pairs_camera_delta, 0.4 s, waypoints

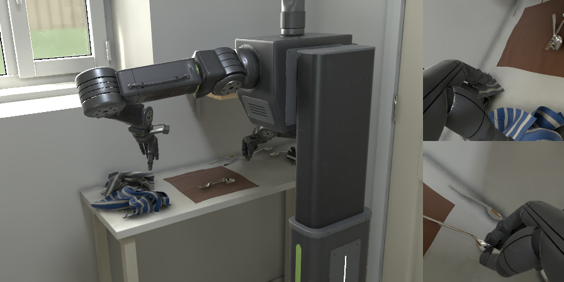R 139 63 1769, -8 90 44, -41 -43 80, 0, tips 13 31 104, 19 43 105, 6 44 105, -9 35 47, -18 35 43. L -186 67 1438, 3 96 29, -5 29 -96, 81, tips 13 10 103, 18 -89 104, 3 -90 105, -11 -90 102, -24 -88 86. Base. Camera 1420, -3 -96 -29

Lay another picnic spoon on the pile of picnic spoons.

R: position x=-68 y=+30 z=-90 rotation rx=+1.8 ry=-3.8 rz=+3.7 grip=-1 thumb thumb_x=+2 thumb_y=+15 thumb_z=-5 index index_x=-2 index_y=-10 index_z=-4 middle middle_x=-1 middle_y=-6 middle_z=-3 ring ring_x=+0 ring_y=+0 ring_z=+0 little little_x=+0 little_y=+0 little_z=+0 | L: position x=+0 y=+0 z=+0
